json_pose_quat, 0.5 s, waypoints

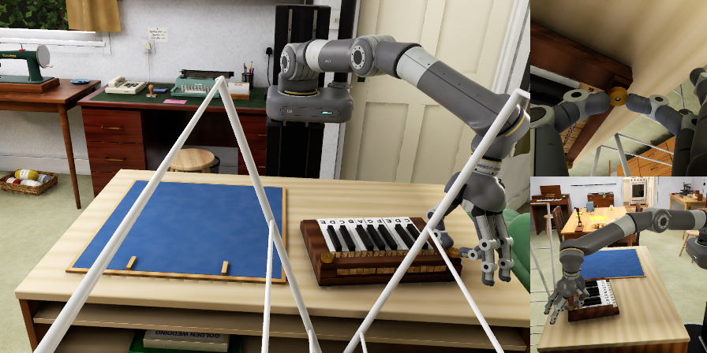R 787 315 68, 15 -15 -98, 83 55 5, 17, tips 0 -22 158, 30 95 176, 0 18 160, -30 95 176. Base. Camera 1553 -66 570, -91 -3 -42, -4 100 3
{"arm": {"position": [0.787, 0.315, 0.068], "rotation": [0.103, 0.474, 0.874, -0.028], "gripper": 0.017, "thumb": [0.000, -0.022, 0.158], "index": [0.030, 0.095, 0.176], "middle": [0.000, 0.018, 0.160], "ring": [-0.030, 0.095, 0.176]}, "base": [0.000, 0.000, 0.000]}

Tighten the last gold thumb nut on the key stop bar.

{"arm": {"position": [0.787, 0.315, 0.067], "rotation": [0.103, 0.493, 0.864, -0.030], "gripper": 0.021, "thumb": [0.000, -0.025, 0.158], "middle": [0.000, 0.021, 0.161]}}
